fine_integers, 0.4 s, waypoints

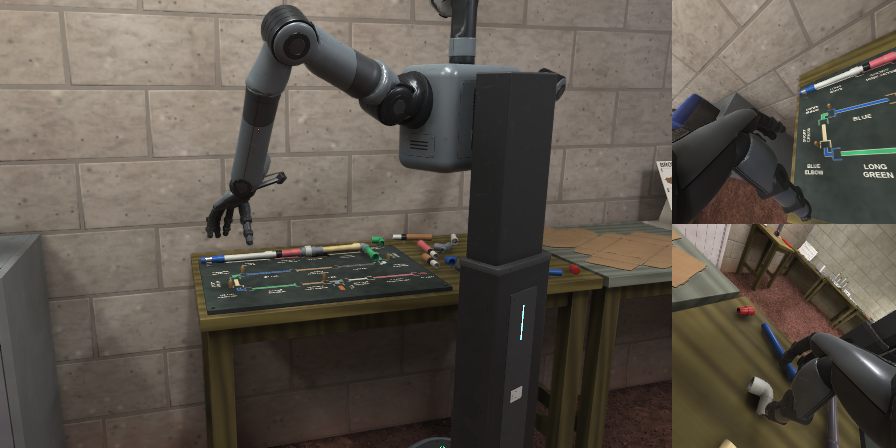R 141 -379 67, -1 2 -100, -97 22 2, 36, tips 17 11 124, 27 82 125, 6 44 75, -13 40 67. L 385 451 180, 0 1 -100, -99 -13 0, 96, tips 17 13 122, 29 -106 123, 6 -107 125, -18 -107 121. Base. Camera -881 1126 543, 76 -61 -23, -62 -78 0
14119,-37902,6716,19566,-24562,-322,3551,1688,1071,12366,2671,8154,12478,560,4391,7523,-1307,3996,6695,38536,45149,18031,-23621,20638,46,9600,1691,1267,12195,2906,-10600,12348,560,-10692,12459,-1799,-10701,12100,0,0,0

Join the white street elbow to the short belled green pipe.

13878,-38894,5911,20490,-25948,-4081,2029,1740,2432,12223,2538,6809,12336,560,4393,7289,-1309,4058,6571,38526,45144,18042,-23619,20637,40,9600,1690,1267,12195,2906,-10600,12348,560,-10692,12459,-1799,-10702,12099,-17,0,-1
